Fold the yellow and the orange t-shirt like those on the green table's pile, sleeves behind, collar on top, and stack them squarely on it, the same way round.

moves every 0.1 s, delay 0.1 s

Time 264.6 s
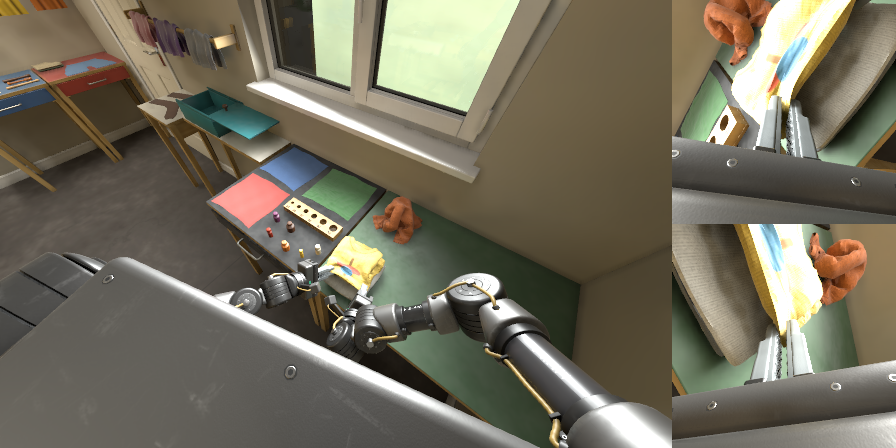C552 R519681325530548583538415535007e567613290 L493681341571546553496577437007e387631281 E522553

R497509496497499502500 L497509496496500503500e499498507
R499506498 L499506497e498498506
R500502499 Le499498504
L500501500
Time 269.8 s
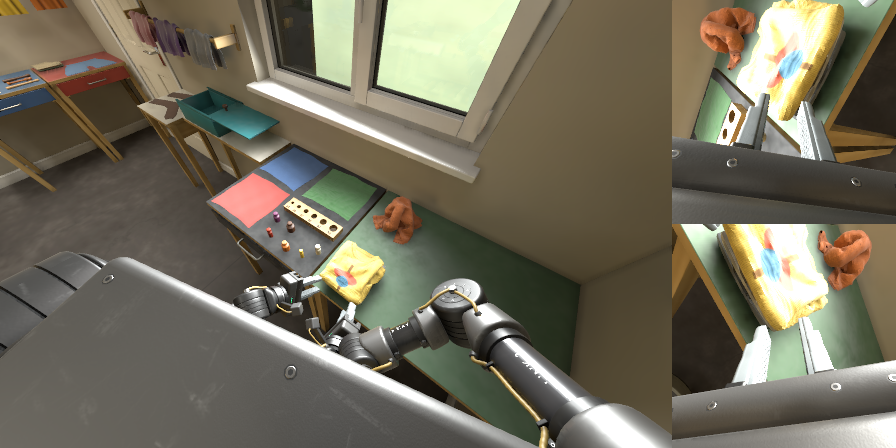C552 R506672305527553580553422533030e559616288 L483671324570552550482580442030e373621276 E522553

R501499500499500500514 L500499501500500500514
R504494500496499504500 L499494505498499500500
R509488501493498508500e531498500 L500487510497499499500
R514484502491498511500e543497498 L501482514495498498500
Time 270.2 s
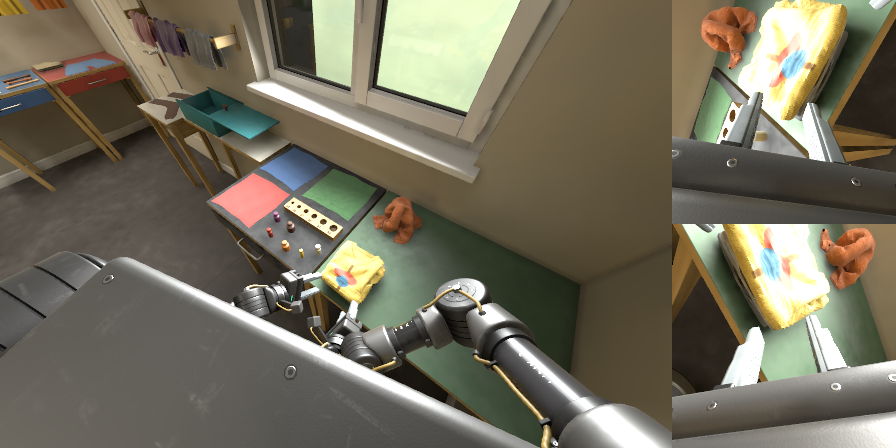C552 R507670305524556579556425536044e562616288 L483669326570552549483579441044e374621277 E522553

R516483503491498513500e547497495 L502480515494498497500
R516481503490498514500e550497491 L502478516493497497500
R516480503489498515500 L503477517493497496500
R517479503489499516500 L504475518492496496500
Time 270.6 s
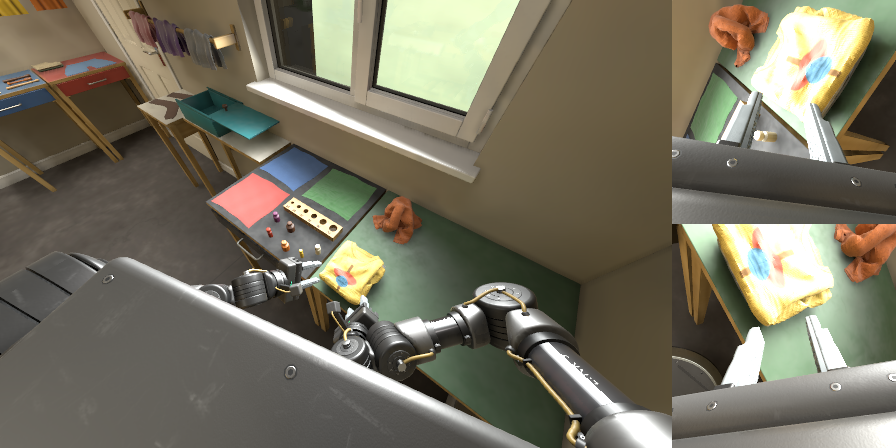C552 R513663306511570571566442547044e579615286 L483661331570553547488574434044e371617284 E522553

R519478503488500517500 L505475519491496496500
R521478503488501517500 L508474520490495496500
R523479504489502517500 L509475521488494496500
R525483505491504515500 L511477522487493495500
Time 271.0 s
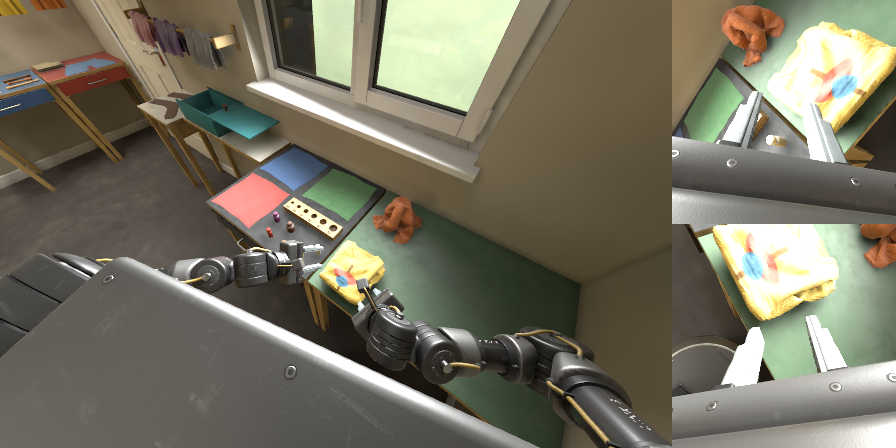C552 R520654307494582557577467555044e597624267 L485652339570555545496566425044e371612296 E522553

R525487505492506513500 L511481523486492495500
R525493505494508510500 L514486523485491495500
R524497506496509508500 L516490522485491496500
R524501506497511506500 L519493520484490496500
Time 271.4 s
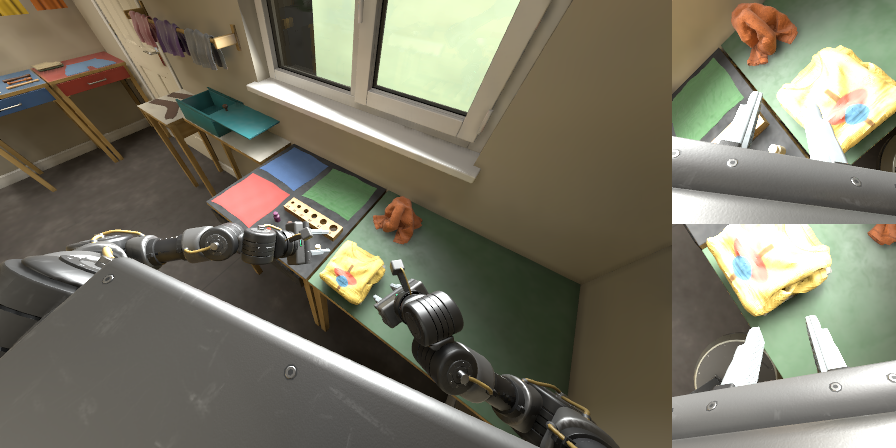C552 R530649309484585550585486551044e593636245 L491645348569559542509551414044e376608311 E522553

R523501505497512506500e503500494 L522494518484489496500
R521502504497514505500e507498497 L523496516484488496500
R520502504498514504500e508497498 L524496514484488496500
R518504504498515503500e509497498 L524497512485489497500
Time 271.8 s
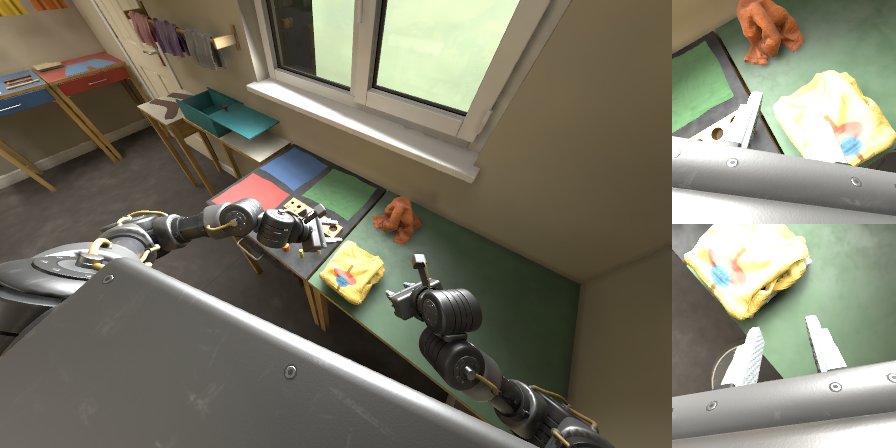C552 R539650311485586549593495536044e593637242 L499643355567563539525531408044e386607323 E522553

R517504504498514503500e510496499 L524497510486489497500
R515505504499514502500 L523498508487489497500
R513505503500513502500 L522499506488490498500
R511506502500513501500 L520499505489490498500
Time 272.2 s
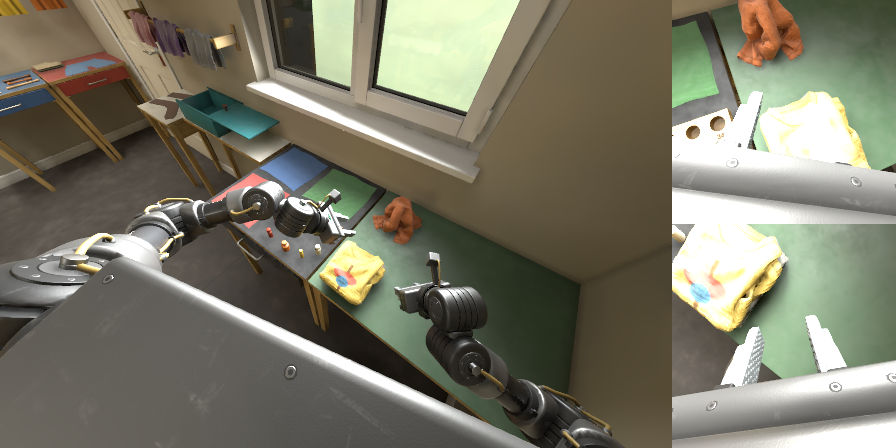C552 R545651313492587549598499518044e597636241 L508642359564568537539512409044e399607333 E522553

R510505502501512500500 L519499505490491499500
R510505502502511500500 L518500504491492499500
R509506502502510500500 L518500504492492499500
R505504501501506500500 L512500502495495499500
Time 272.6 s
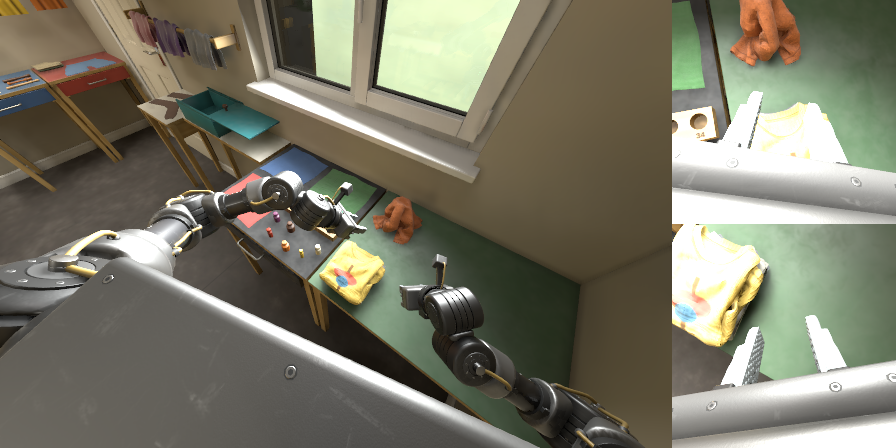C552 R549654314500586552600500502044e602633242 L516642361561571535550500413044e410606338 E522553

R502502500
hold
R499500499500500500500 L499499500500500500500
hold
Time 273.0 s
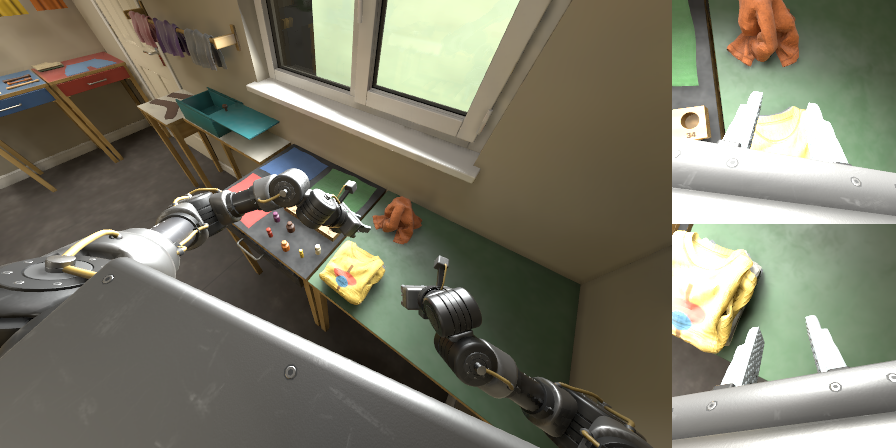C552 R550655314502585552600499498044e605632243 L518642361560572535553497415044e414606340 E522553

R500500500
hold
B500500496
B500500482
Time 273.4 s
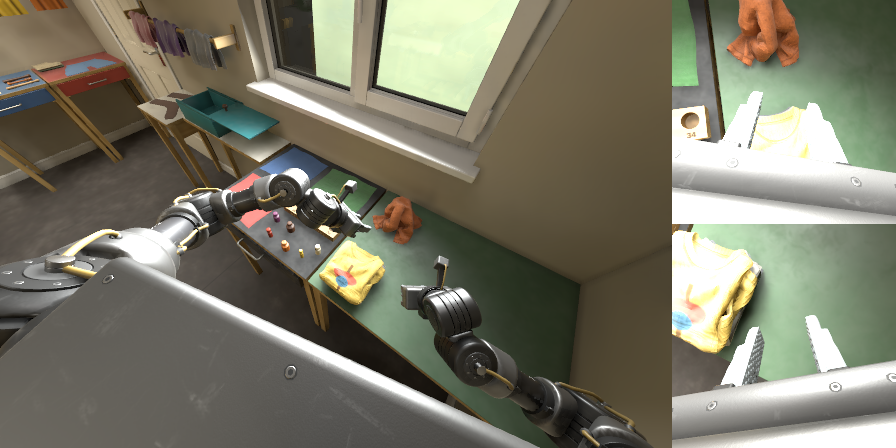C552 R550655314502585552600499498044e604631243 L518642361560572535553497415044e414606340 E522553

B500500464
R502500499 L502500499 B500500450
B500500448
B500500457
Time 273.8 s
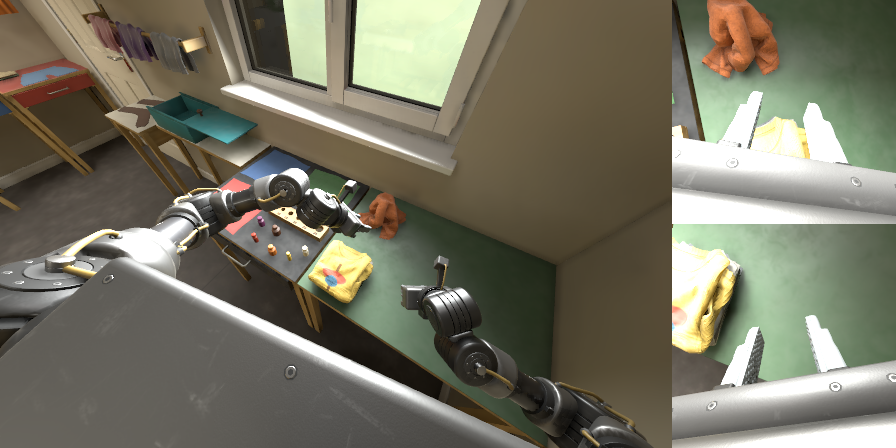C552 R550655314502585552600499498044e604631245 L518642361560572535553496415044e412606338 E522553

B500500476
B504500493
R496499501 L496500501 B516500501
B531500502
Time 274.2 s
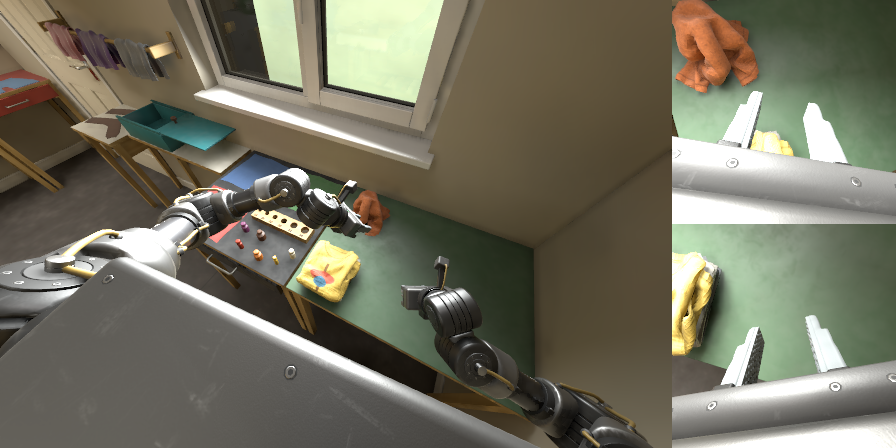C552 R550654314502585552600499498044e605632243 L518641362560572535553497415044e415607341 E522553

B545500500
B554500500
R503502503 B559500499
B558500499
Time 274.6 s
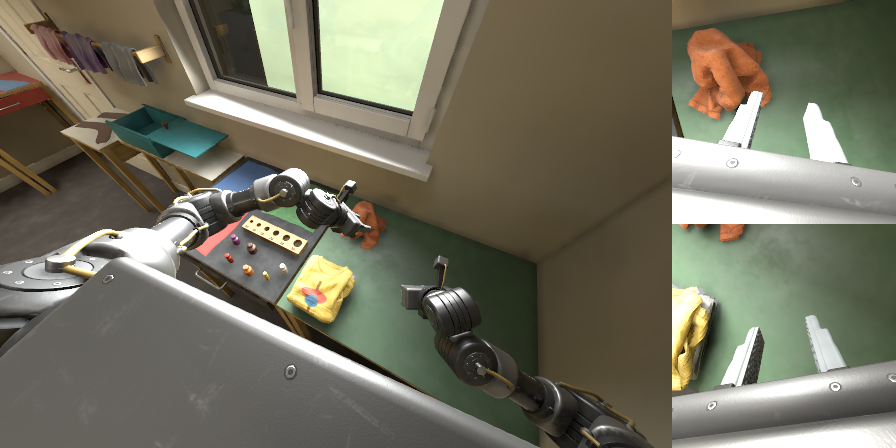C552 R550655314502585552600499498044e603631240 L518642361560572535553497415044e413606337 E522553

B552500499
B540500500
B527500500
hold
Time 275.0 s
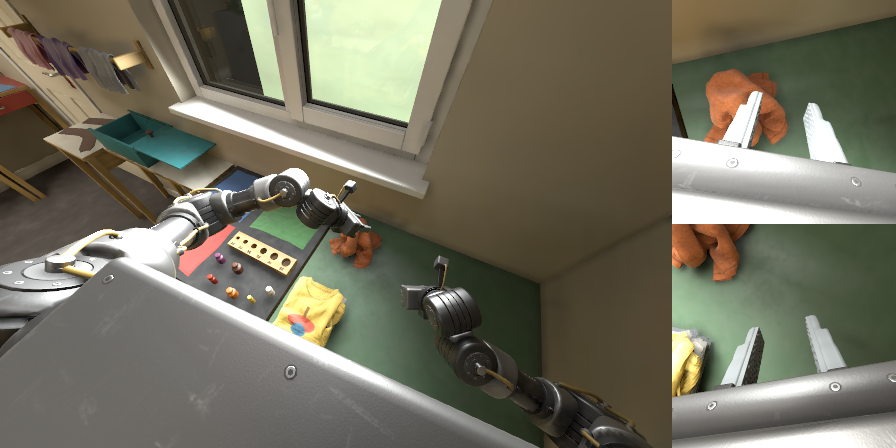C552 R550655313502586552600499498044e604631240 L518642361560572534553496415044e413606337 E522553

hold
hold
hold
hold
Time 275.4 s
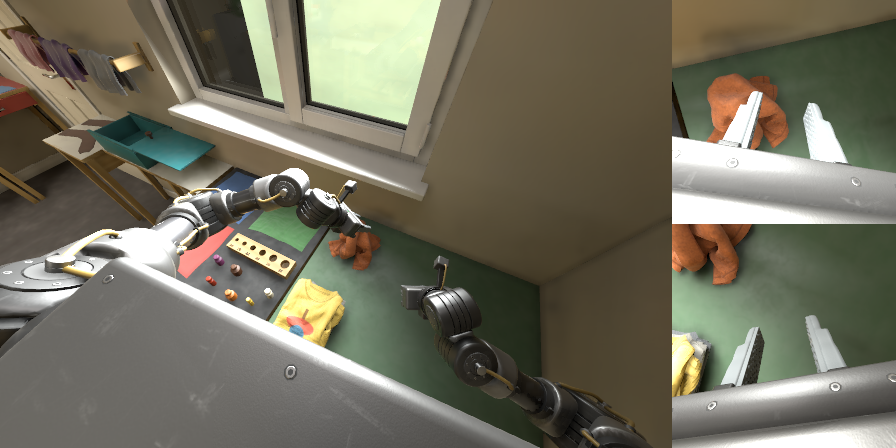C552 R550654314502585552600499498044e605632244 L518641362560572535553497415044e415607341 E522553

hold
hold
hold
hold
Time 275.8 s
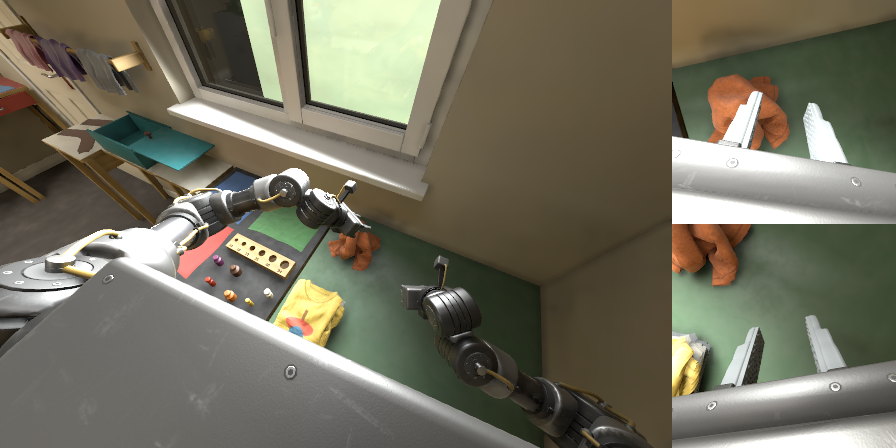C552 R550655314502585552600499498044e604631242 L518642361560572535553496415044e414606339 E522553

R495503504501499499500 L495500502
R491506510502499499500 L491502507499500501500
R487509515502498499500 L487504510
R485509516503498498500 L485504511499500501500
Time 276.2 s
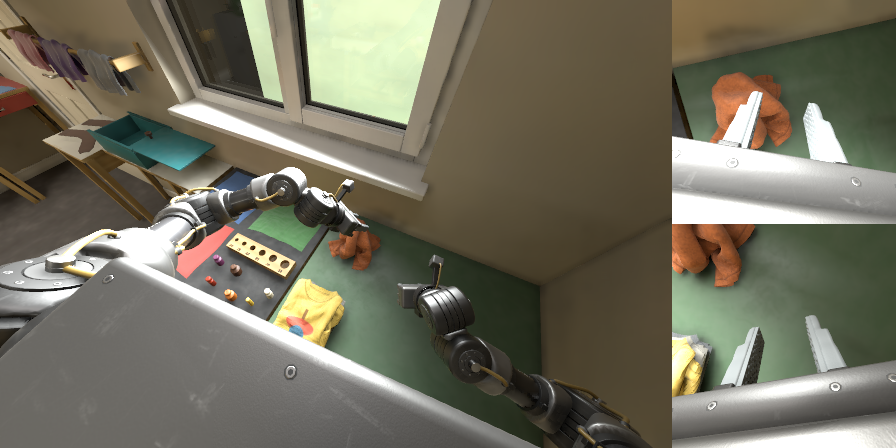C552 R548656316502585553600498499044e603632244 L515642363560573534553496415044e412606340 E522553

R483510517504498498500 L482504511
R481512519504498497500 L480503512499499501500
R478514522504497498500 L478504514499499502500
R477515524504497497500 L477505516499499502500
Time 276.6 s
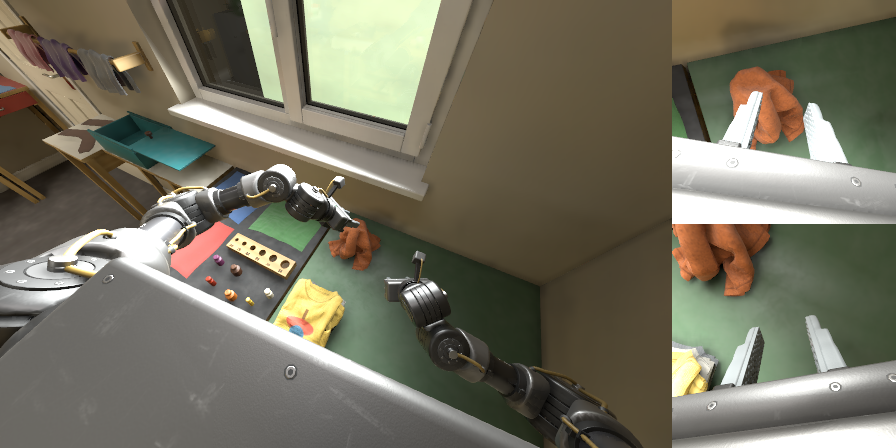C552 R541661324503582557600495501044e599633249 L509643367559574534554496416044e407604339 E522553

R475516525505497497500 L474506517499500502500
R474516526505497497500 L474506517498500502500
R474516526505497497500 L474505517498500502500
R475516525505497497500 L475505516499499502500
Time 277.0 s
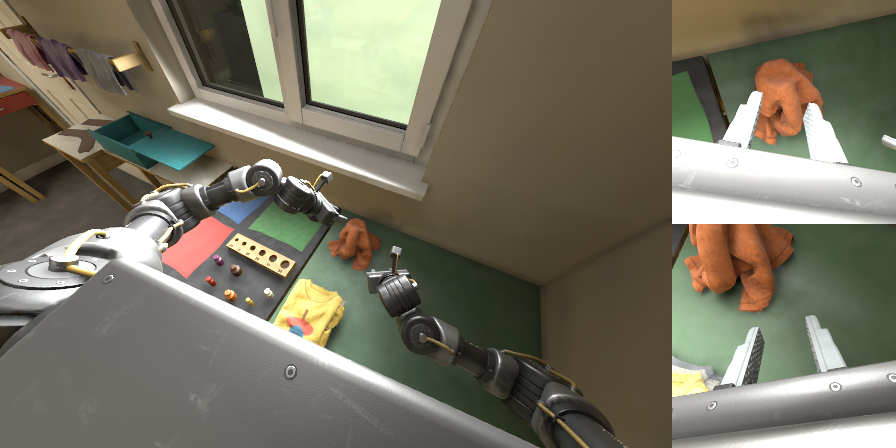C552 R531667333504578562599491505044e591633255 L499646374556576532554496416044e400601337 E522553

R477514523505497497500 L477505515499499502500
R479513521504497498500 L479505514
R482511518504497498500 L482504513499500502500
R484511516503498498500 L483503511
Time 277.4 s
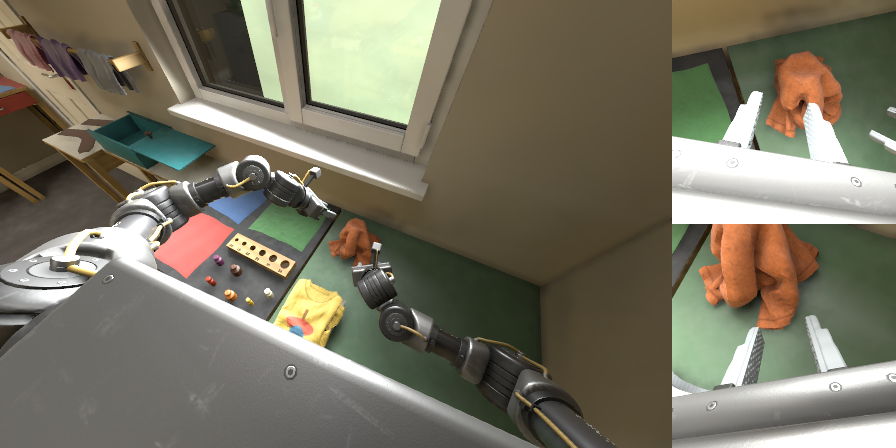C552 R522673342505574567599487508044e581634260 L490648380554578532555496416044e395599336 E522553

R486509514503499498500 L486502509499499501500
R488507512502499498500 L488502507
R493504507 L492502505
R497502503501499500500 L497501502500500501500
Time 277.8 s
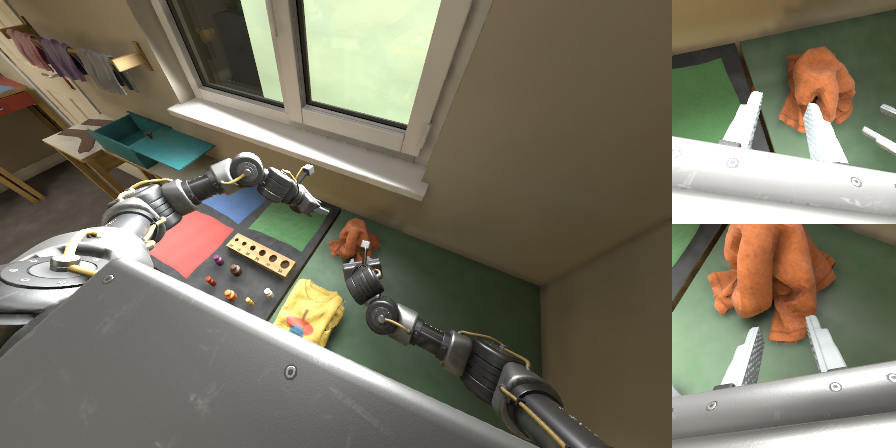C552 R517676348506571570598483509044e574634264 L484649383553579531555496417044e392597335 E522553

hold
hold
hold
hold
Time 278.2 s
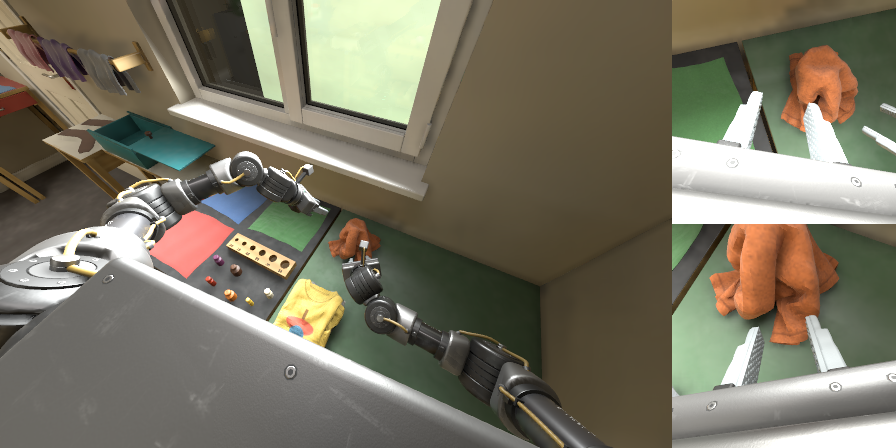C552 R517676348505571570598484510044e573634264 L484649384553579531555496417044e391597336 E522553

R497506503497498501500
R496513507493496502500
R495522508490494504500
R495526508488493504500
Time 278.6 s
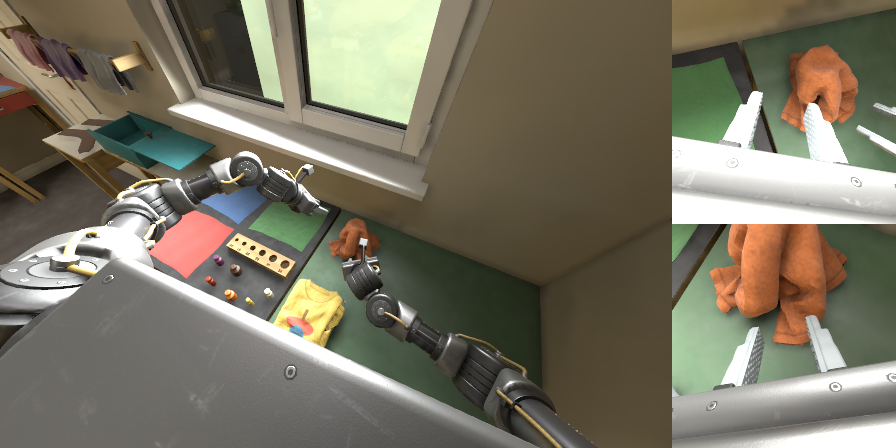C552 R516680350502575566598486514044e571636261 L484649383553579531555496417044e392597335 E522553

R497530505490494504500
R498530504493495503500
R499528502
R500522501
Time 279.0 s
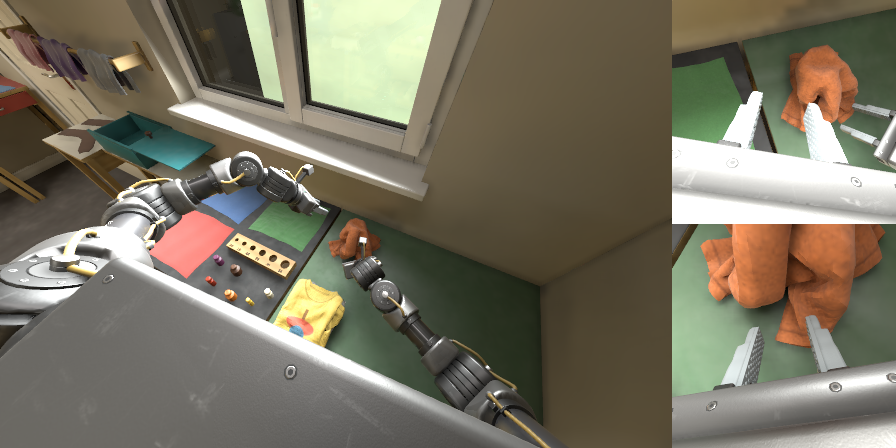C552 R515691352493582556597493523044e562638257 L484649383553579531555496417044e392597335 E522553

R500513500
hold
hold
hold
hold
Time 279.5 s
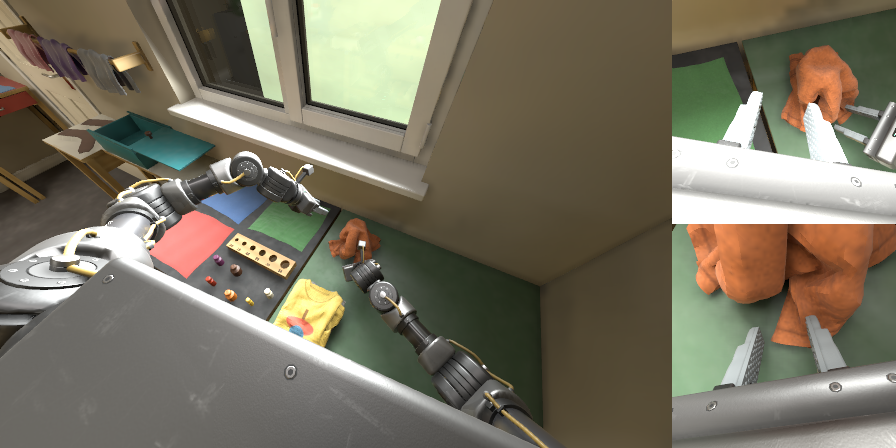C552 R514696352493582556597493523044e561638257 L484649383553579531555496417044e392597335 E522553

hold
R503500501500500499490
R504500501500500498500
R504500501
R502500500500500499500
hold
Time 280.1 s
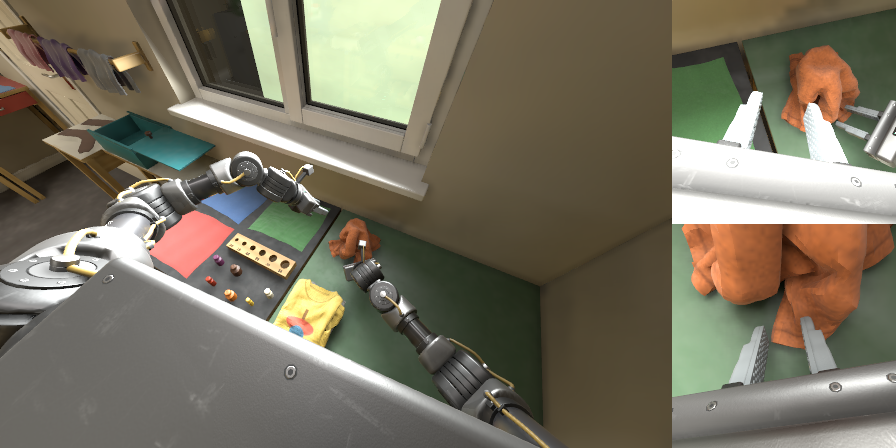C552 R515696353494582556597491523034e561638258 L484649383553579531555496417044e392597335 E522553

hold
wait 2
R502500500501500498490
R504500501501500497500
hold
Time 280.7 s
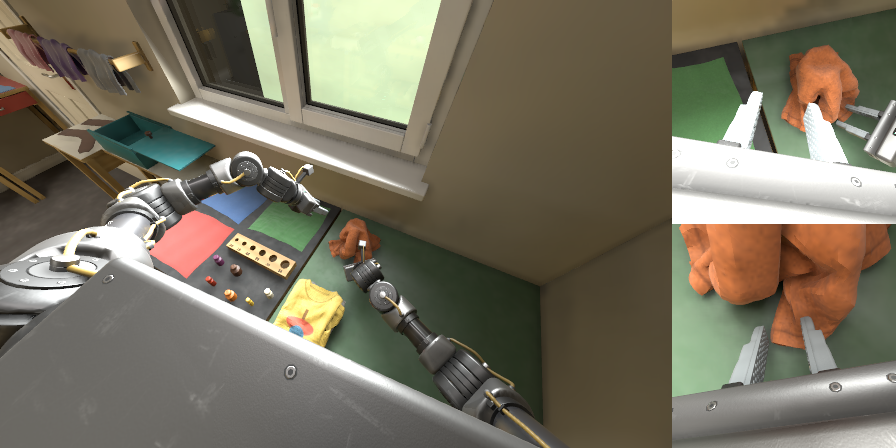C552 R516696353496582557597489523028e562638258 L484649383553579531555496417044e392597335 E522553

R502500500500500499500
hold
hold
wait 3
R502500501501500496490
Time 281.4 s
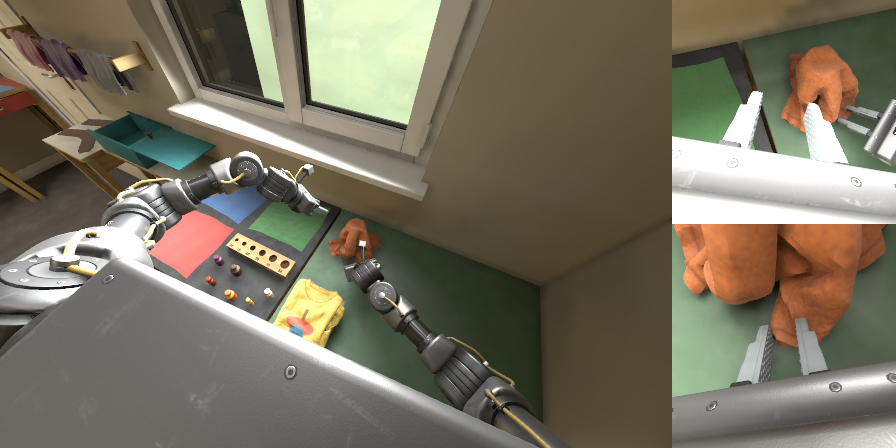C552 R517696353497582557597488523024e562638259 L484649383553579531555496417044e392597335 E522553

R504500501502500492490
R504499501502500493490
hold
hold
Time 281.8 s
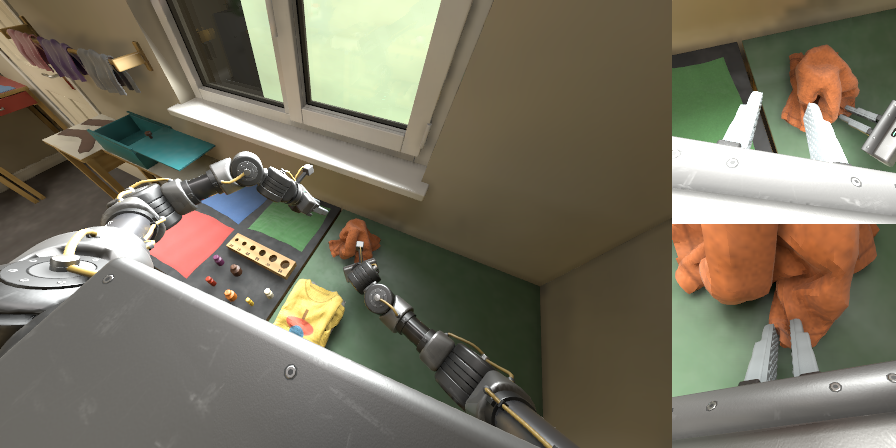C552 R518696353503581559595480523014e563637261 L484649383553579531555496417044e392597335 E522553

R500500500
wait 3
R501499500500500500493
R502499500500500499493
R503500500500500499495
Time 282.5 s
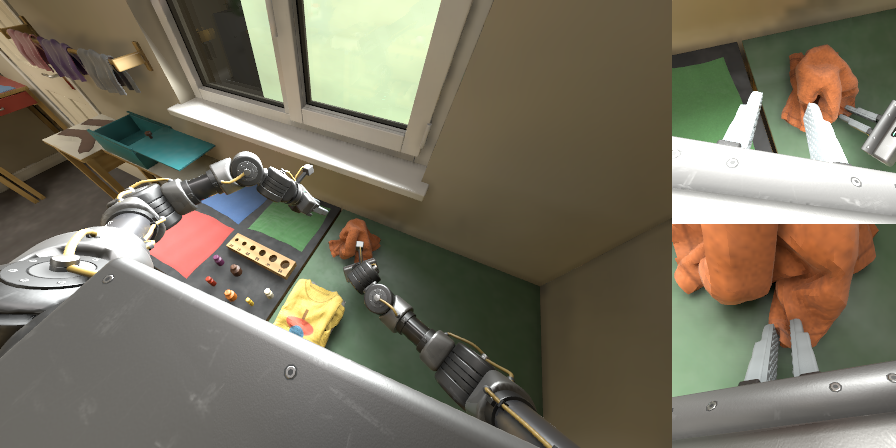C552 R518696353503581559595480523011e563636261 L484649383553579531555496417044e392597335 E522553

hold
hold
R500500500
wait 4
R499495499498500504500
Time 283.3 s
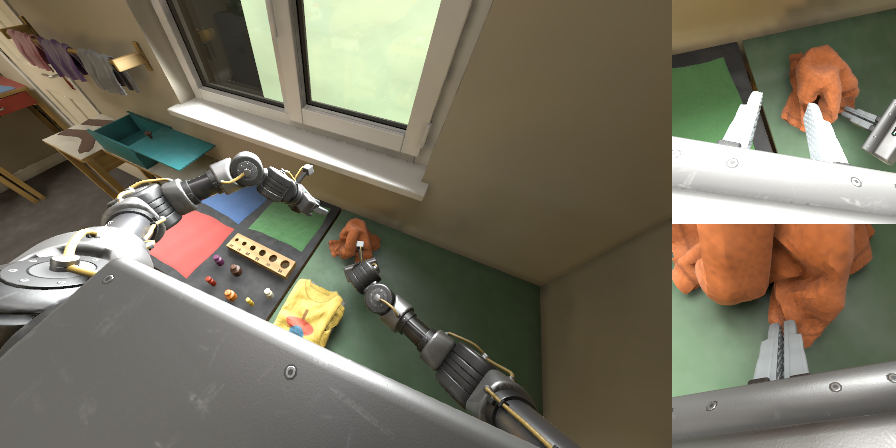C552 R519696353504581559595479523003e563636261 L484649383553579531555496417044e392597336 E522553

R499490497497500508500
R499486494495499510500
R500485490495499510500
R500486486494497507500
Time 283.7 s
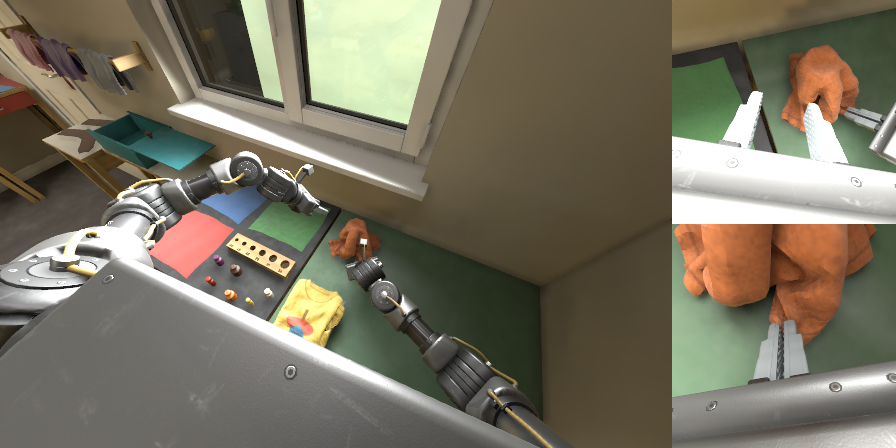C552 R518693352497583556596488524003e563638258 L484649383553579531555496417044e392597335 E522553

R501489482494496503500
R501491479494493498500
R501494477495491495500
R501496478496491493500
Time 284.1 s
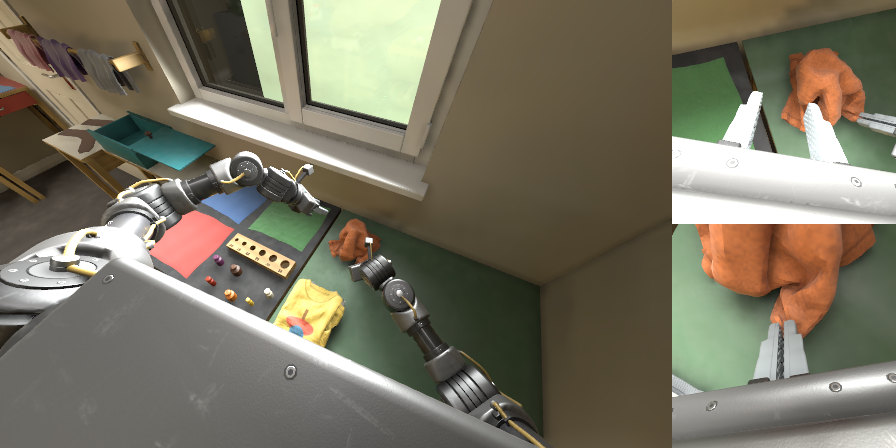C552 R518688346490587548595495529003e562641252 L484649383553579531555496417044e392597336 E522553

R501498481497492493500
R500500487
R500501494499498498500
hold
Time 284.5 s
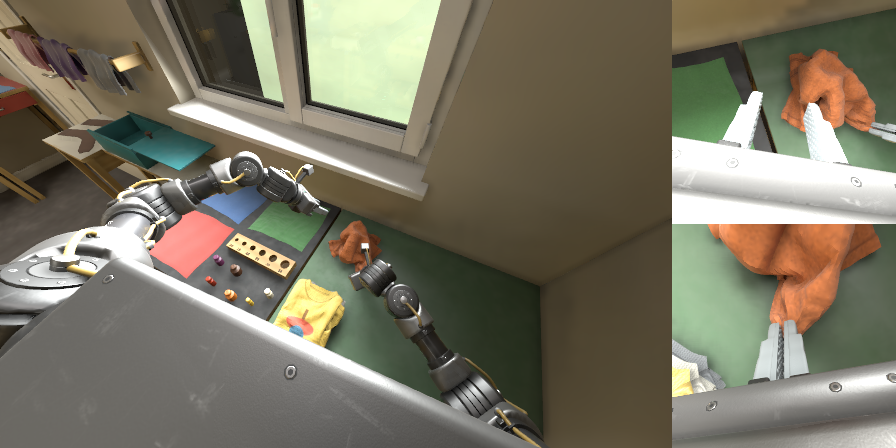C552 R519687338492590544591488540003e564642249 L484649384553579531555496417044e392597336 E522553

hold
hold
hold
hold
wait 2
